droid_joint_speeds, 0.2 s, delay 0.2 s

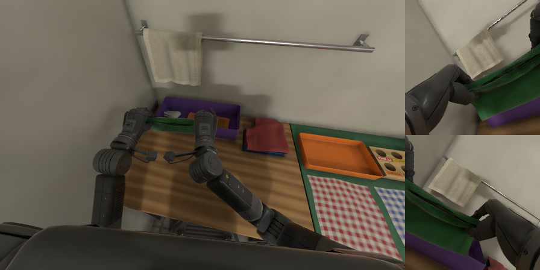R joints 17 2 -56 119 -51 -68 53, 445 52 1020, 76 11 -64, 64 1 76, 4, tips 17 32 125, 21 52 126, 8 50 126, -13 47 122, -28 88 109. L joints -9 10 6 138 14 -40 3, 441 236 1020, 76 -10 -64, -64 -1 -77, 3, tips 14 -33 125, 21 -51 126, 1 -51 127, -13 -48 122, -28 -49 109. Torso joints 334. Base. Head 5 52. Camera 72 8 1418, 60 5 -80, 9 -100 0

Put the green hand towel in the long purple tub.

[-0.01, 0.10, 0.08, 0.06, 0.05, 0.02, 0.01, 1.00, 0.000, 0.000, 0.000, 0.000, 0.000, 0.000, 0.000, 0.000, 0.000, 0.000, 0.000, 0.000, 0.000, 0.000, 0.000, 0.10, 0.03, -0.17, -0.06, -0.18, -0.01, 0.14, 1.00, 0.000, 0.000, 0.000, 0.000, 0.000, 0.000, 0.000, 0.000, 0.000, 0.000, 0.000, 0.000, 0.000, 0.000, 0.000, -0.001, 0.000, 0.000, 0.00, 0.00, 0.00]
